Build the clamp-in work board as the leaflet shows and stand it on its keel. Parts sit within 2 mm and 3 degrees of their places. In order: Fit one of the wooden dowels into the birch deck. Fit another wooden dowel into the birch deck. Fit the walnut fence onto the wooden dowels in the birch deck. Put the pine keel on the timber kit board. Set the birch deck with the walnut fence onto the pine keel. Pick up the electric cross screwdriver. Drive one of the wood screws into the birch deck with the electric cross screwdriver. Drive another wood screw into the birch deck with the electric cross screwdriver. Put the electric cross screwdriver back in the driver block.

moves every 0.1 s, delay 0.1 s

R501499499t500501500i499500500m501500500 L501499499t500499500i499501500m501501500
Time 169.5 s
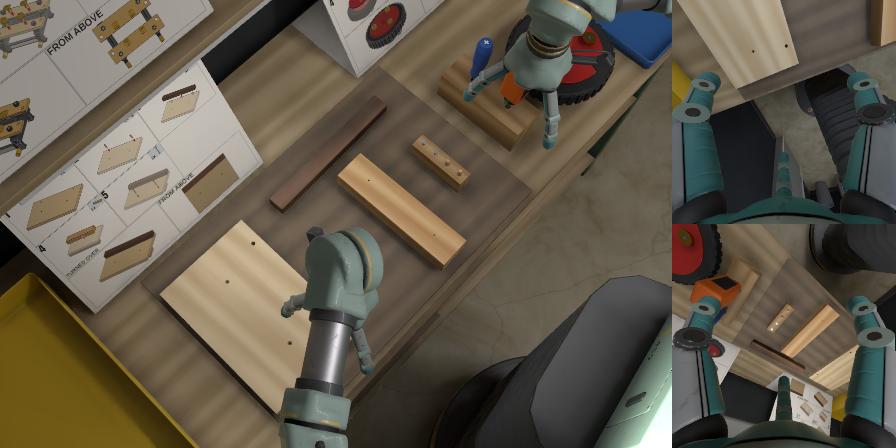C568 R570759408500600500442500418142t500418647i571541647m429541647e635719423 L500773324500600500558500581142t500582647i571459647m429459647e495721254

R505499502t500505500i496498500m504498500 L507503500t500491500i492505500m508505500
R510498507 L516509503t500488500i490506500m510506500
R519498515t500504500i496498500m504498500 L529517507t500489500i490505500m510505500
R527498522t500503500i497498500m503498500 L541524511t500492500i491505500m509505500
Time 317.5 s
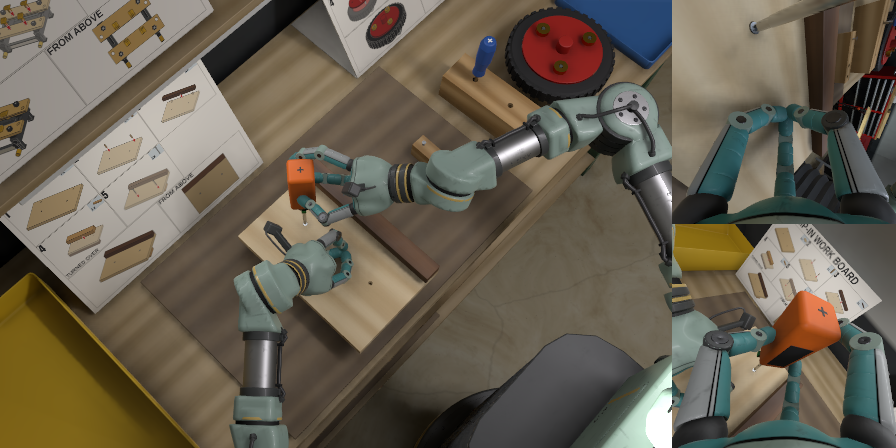C568 R485778377408538511512501599058t500482642i537531648m471535647e604755396 L499816364548571551522434572000t500511646i505499643m492498646e476783264

hold
hold
hold
R500516503
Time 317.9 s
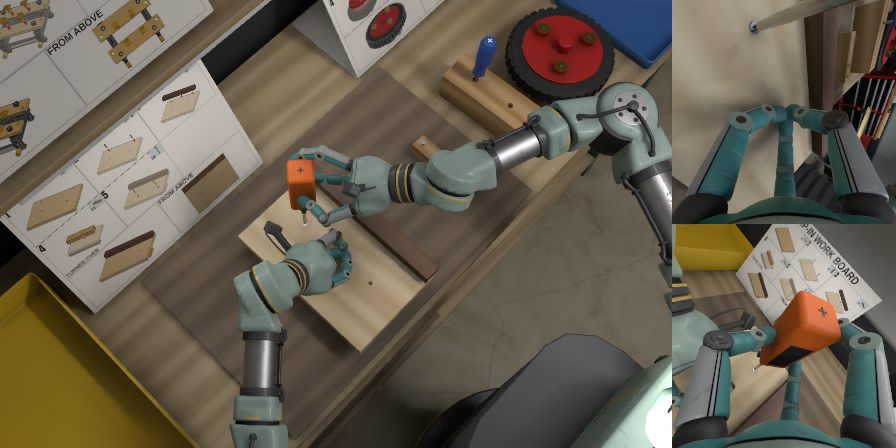C568 R485778377408538511512501599058t500482642i537531648m471535647e604755396 L499816364548571551522434572000t500511645i505499643m492498646e476783264

hold
R500517503
hold
hold
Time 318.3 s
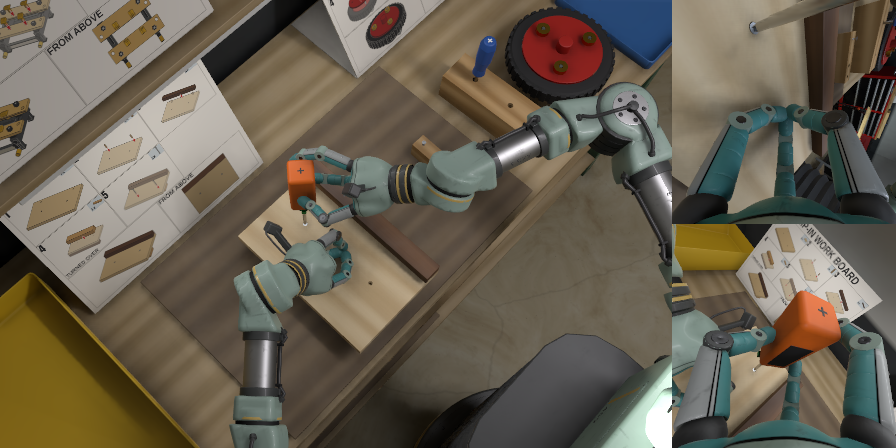C568 R485778377408538511512501599058t500482642i537531648m471535647e604755396 L499816364548571551522434572000t500511645i505499643m492498646e476783264

hold
hold
hold
R499517504
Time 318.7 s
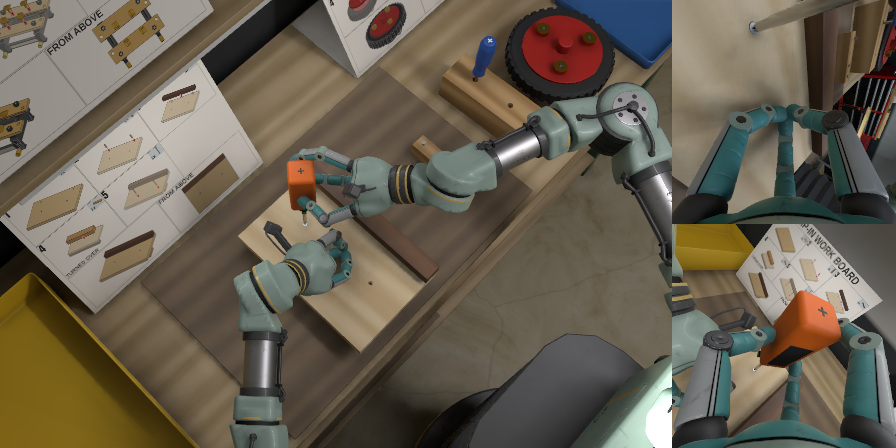C568 R485778377408538511512501599058t500482642i537531648m472535647e604755396 L499816364548571551522434572000t500511645i505499643m492498646e476783264

Lm504501498
hold
hold
hold
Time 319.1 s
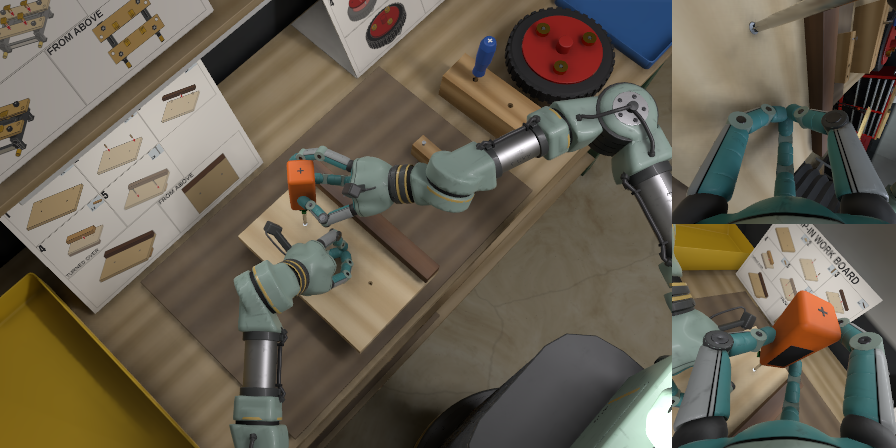C568 R485778377408538511512501599058t500482642i537531648m472535647e604755396 L499816364548571551522434572000t500511645i505499643m492498646e476783264

hold
hold
R500517503
hold
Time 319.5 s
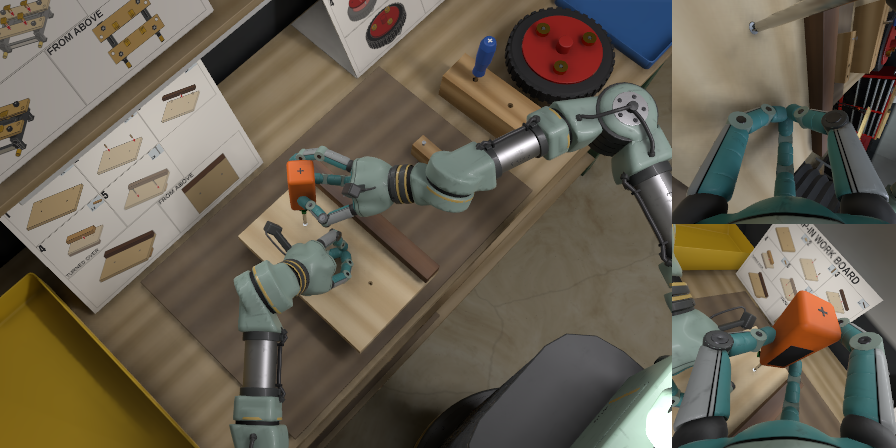C568 R485778377408538511512501599058t500482642i537531648m472535647e604755396 L499816364548571551522434572000t500511645i505499643m492498646e476783264

hold
R500517504
hold
hold
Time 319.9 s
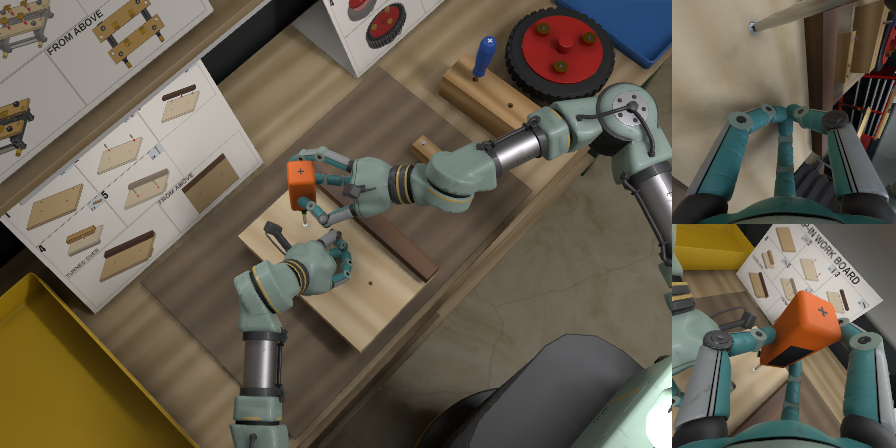C568 R485779377408538511512501599058t500482642i537531648m472535647e604755396 L499816364548571551522434572000t500511645i505499643m492498646e476783264

hold
hold
R499517504
hold
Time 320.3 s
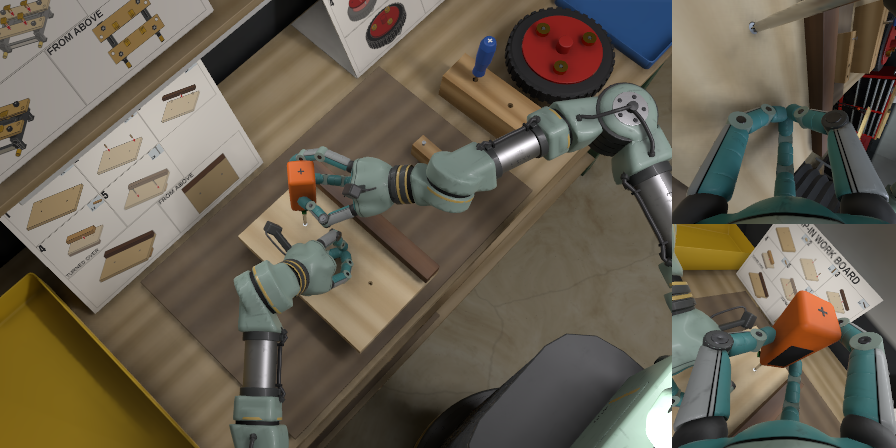C568 R485779377408538511512501599058t500482642i537531648m472536647e604755396 L499816364548571551522434572000t500511645i505499643m492498646e476783264

hold
hold
hold
hold
hold
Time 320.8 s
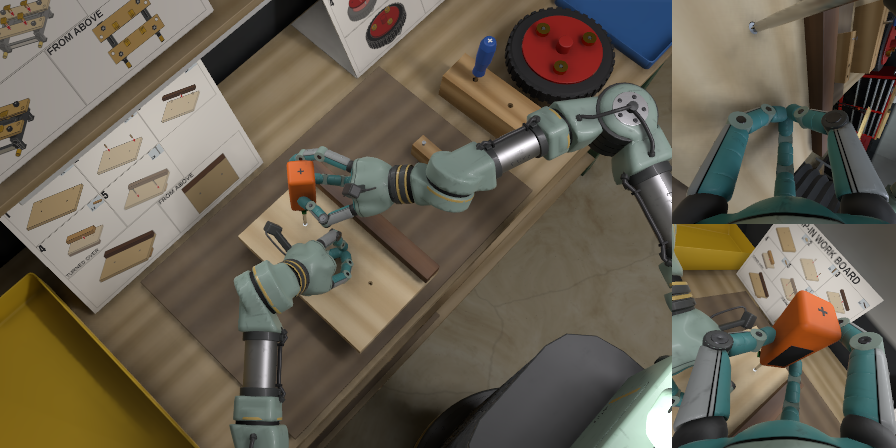C568 R485779377408538510512501599059t500482642i537531648m472536647e604755396 L499816364548571551522434572000t500511645i505499643m492498646e476783264

hold
R500518504 Lm503501498
hold
R500517504 Lt500499499
hold
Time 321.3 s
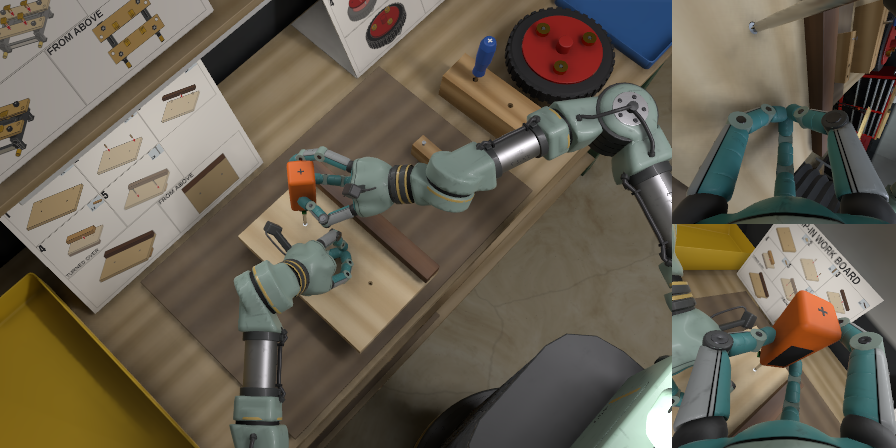C568 R485779377408538510512501599059t500482642i538531648m472536647e604755396 L499816364548571551522434572000t500511645i505499643m492498646e476783264

hold
hold
hold
hold
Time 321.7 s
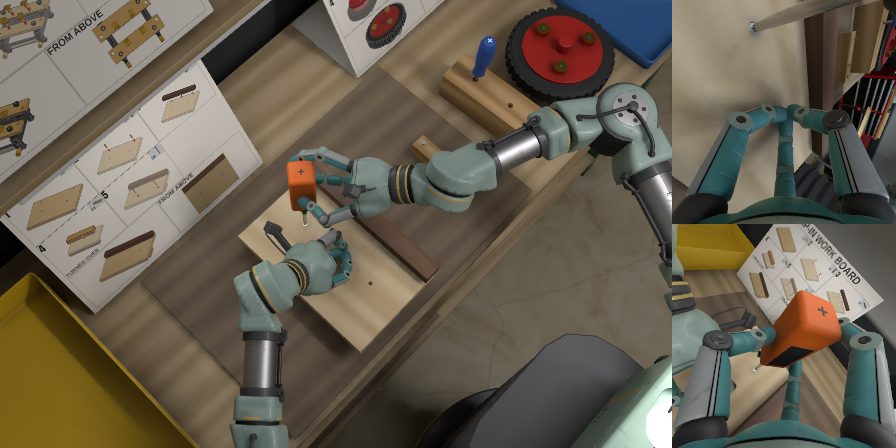C568 R485779377408538510512501599059t500482642i538530648m472536647e604755396 L499816364548571551522434572000t500511645i505499643m492498645e476783264

hold
R499518504
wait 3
R500512503501503498500
R500507502503503498500
R500503501504503499500
R500499500504503499500
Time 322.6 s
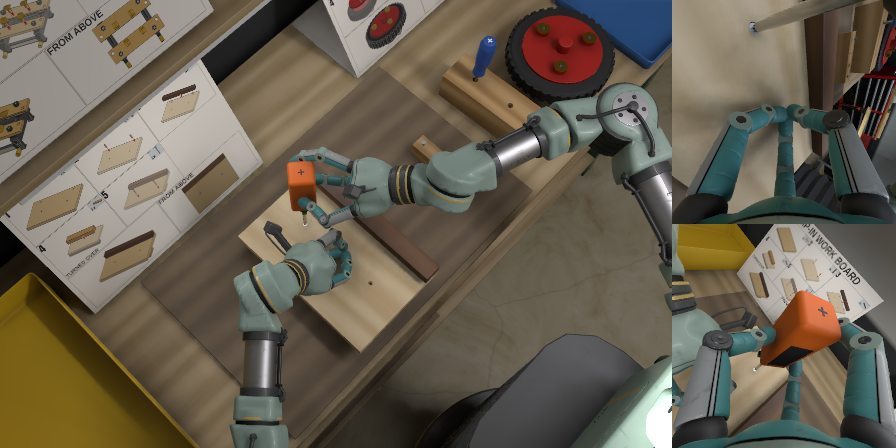C568 R485779377408538511512500599058t500482642i537530648m472535647e604755396 L499816364548571551522434572000t500511645i504499643m492498645e476783264

R501493501
R501489501
R501488501502502500500
hold
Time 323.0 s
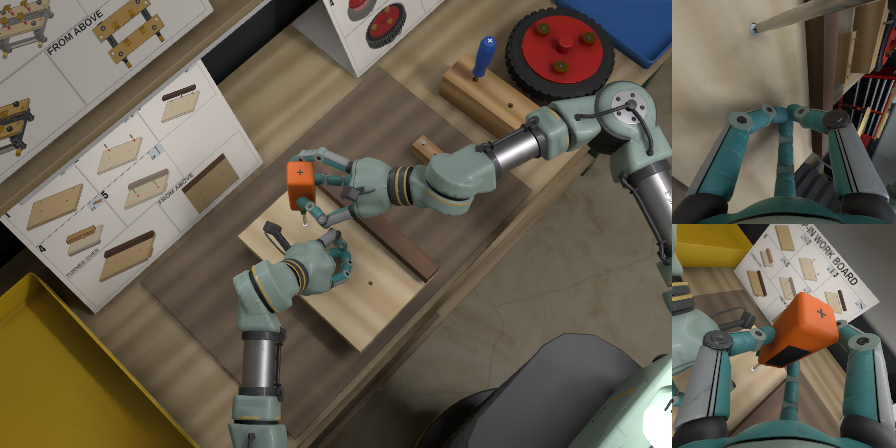C568 R485777377409539513514498599058t500481643i534531648m469533648e604753396 L499816364549571551521434572000t500511645i504499643m491498646e476783264

hold
hold
R501498499
hold
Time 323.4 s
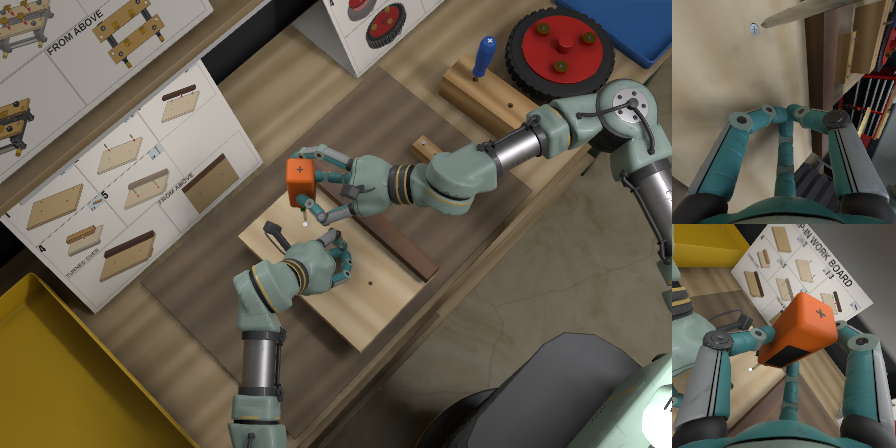C568 R485776377409538515514496599058t500481643i534531648m469533648e604752395 L499816364549571551521434572000t500511645i504499643m491498646e476783264

Lm503501499
Li501496502
hold
R501499500 Li501496501
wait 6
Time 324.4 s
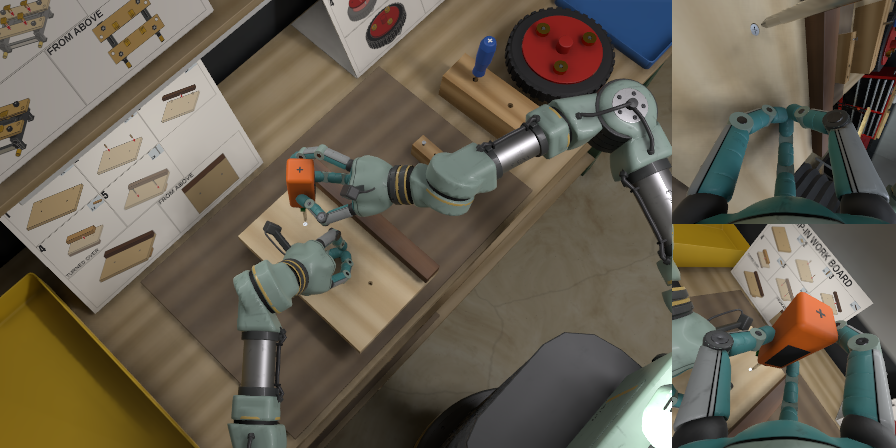C568 R485776377409538515514496599058t500481643i534531648m469533648e604752395 L499816364549571551521434572000t500511645i504499643m491498646e476783264

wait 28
Lt500499499
hold
hold
Lt500499500
hold
hold
hold
hold
hold
hold
Lt500498499
hold
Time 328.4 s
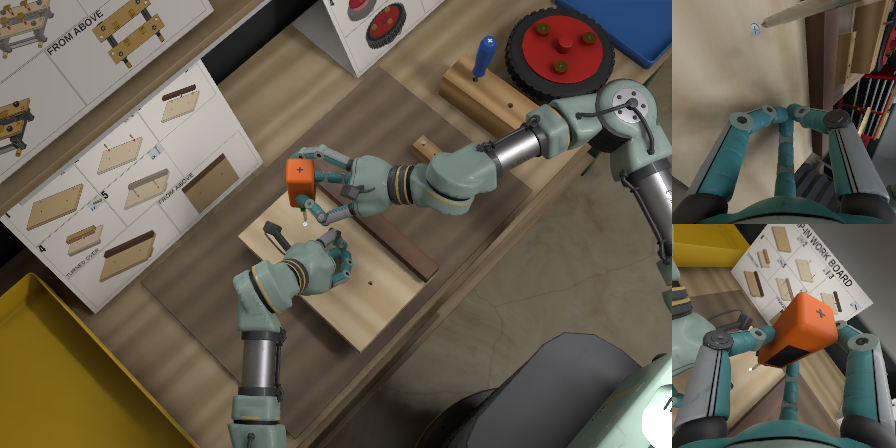C568 R485776377409538515514496599058t500481643i534531648m469533648e604752395 L499816364549571551521434572000t500512645i503499643m491498646e476783264

hold
hold
hold
hold
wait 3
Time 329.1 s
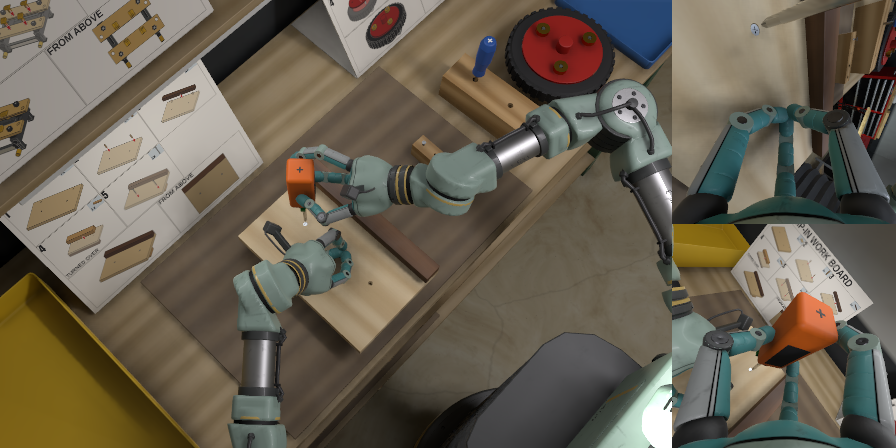C568 R485776377409538515514496599058t500481643i534531648m469533648e604752395 L499816364549571551521434572000t500512645i503499643m491498646e476783264

R501485500
R504474501
R514468509
R527472519
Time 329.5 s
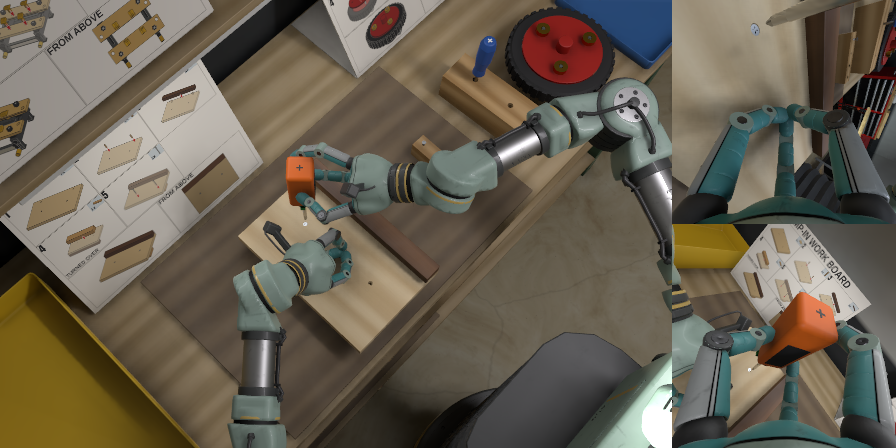C568 R485773377409538515514496599058t500481643i534531648m469533648e604750395 L499816364549571551521434572000t500512645i503499643m491498646e476783264

R542481531e546492512
R552489539e558497514
R558495544e564501513
R560497545e566504510
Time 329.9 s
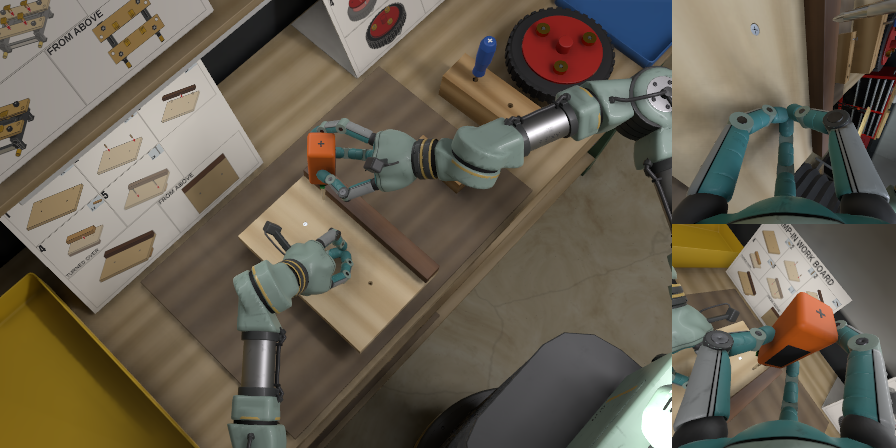C568 R495766385409538515515496599058t500481643i534531648m469533648e616746398 L499816364549571551521434572000t500512645i503499643m491498646e476783264

R560498545499500500500e564505506
R560498545e565507503
R560498544e562507499
R560499544e559507496
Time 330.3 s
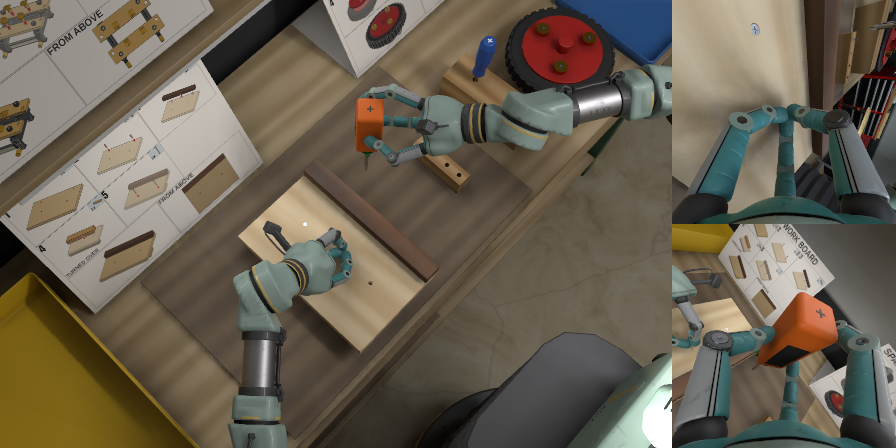C568 R514766400409538515515497599058t500481643i534531648m469533648e637747401 L499816364548571551521434572000t500512645i504499643m491498646e476783264

R558499543
R555502541499500501500
R543510532
R530520522
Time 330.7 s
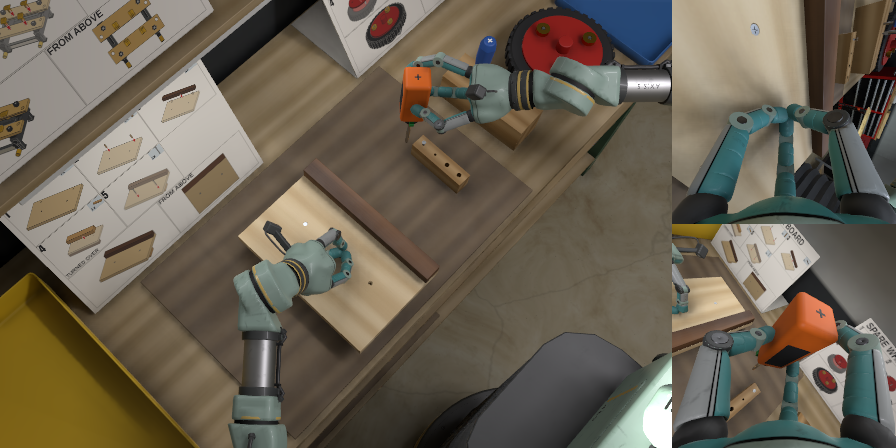C568 R532766414409538514515498599058t500481643i534531648m469533648e656750399 L499816364548571551521434572000t500512645i504499643m491498646e476783264

R516526512
R508527505
R503520501
R501511499 L501504499
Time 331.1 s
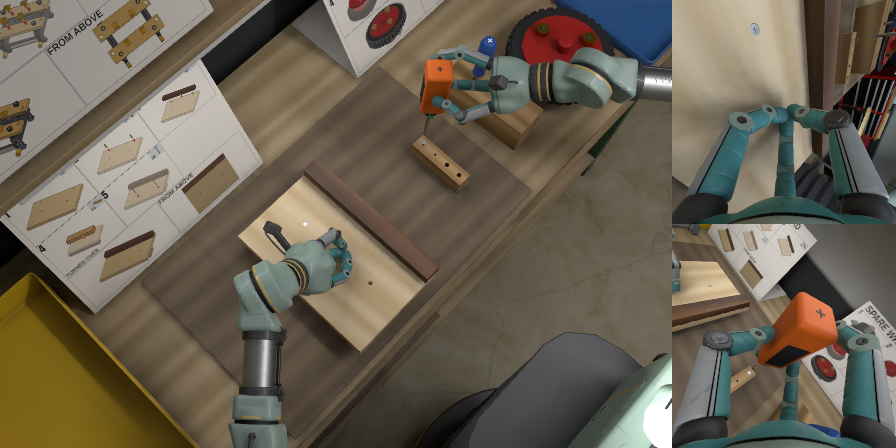C568 R540774420408538514514498599058t500481643i534531648m469533648e663755398 L499816364548571551521434572000t500512645i503499643m491498646e476783264

hold
hold
hold
hold
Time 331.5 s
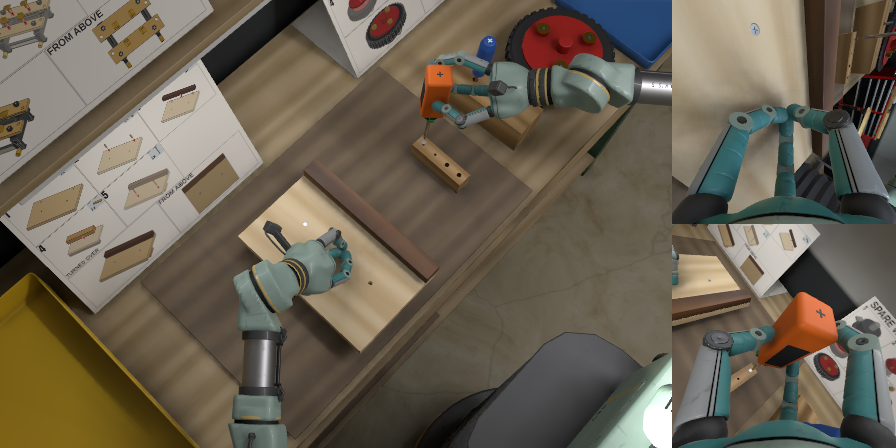C568 R540777420408538514515498599058t500481643i534531648m469533648e663757398 L499816364548571551521434572000t500512645i504499643m491498646e476783264

hold
hold
R499498498
hold
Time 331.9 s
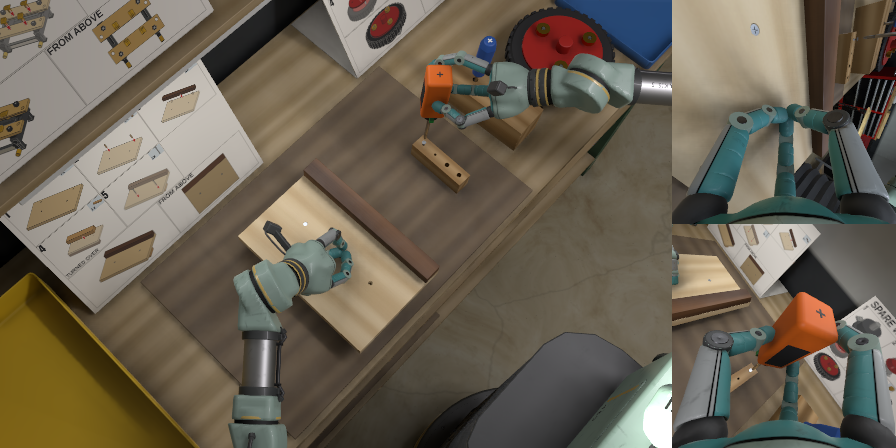C568 R540777420409538514515498599058t500481643i534531648m469533648e663757399 L499816364548571551521434572000t500512645i504499643m491498646e476783264

hold
hold
R500498498
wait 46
R499502498
R499505498500500499500
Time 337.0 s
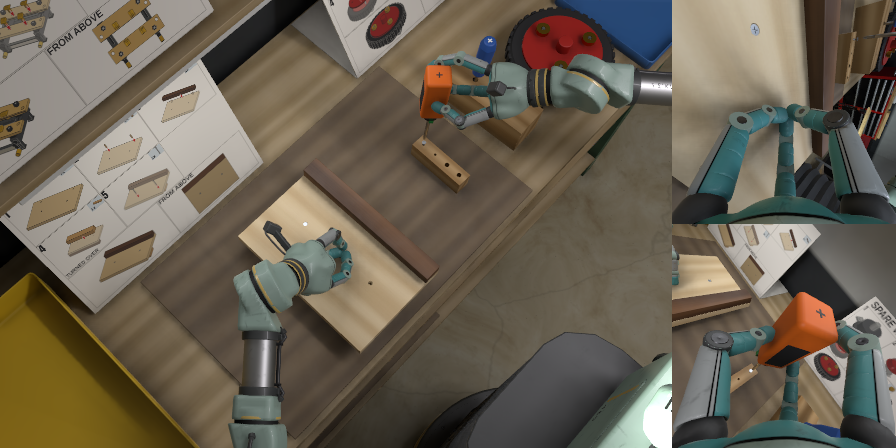C568 R540777420409538514515498599058t500481643i534531648m469533648e663757399 L499816364548571551521434572000t500512645i504499643m491498646e476783264

R499507497
R500507498
R500506498
R500505498
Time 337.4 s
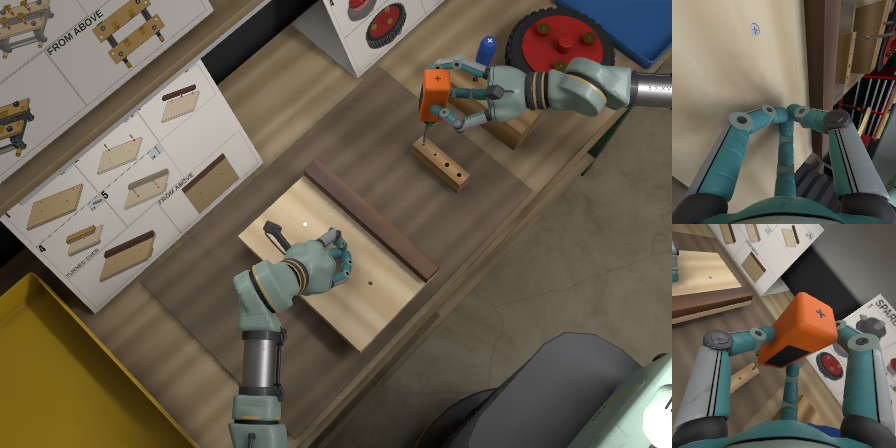C568 R540779419409539514514498599058t500481643i534531648m469533648e663757399 L499816364548571551521434572000t500512645i503499643m491498646e476783264

hold
R500504498
hold
hold
